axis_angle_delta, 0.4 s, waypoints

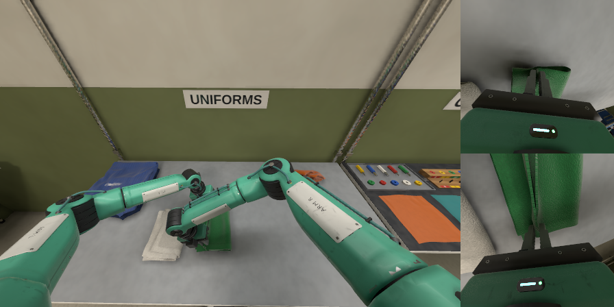R 401 114 839, 3 -34 -94, 0 -94 34, 11. L 584 105 837, -4 -34 -94, 2 -94 34, 8. Base. Head 0 40. Camera 141 2 1558, 76 0 -64, 0 -100 0

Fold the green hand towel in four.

right position: -0.1 1.5 -0.3; rotation: 0.83 -0.52 0.19 0.1; gripper: 0.5
left position: 0.1 0.8 0.1; gripper: 0.6
base: 0.0 0.0 0.0
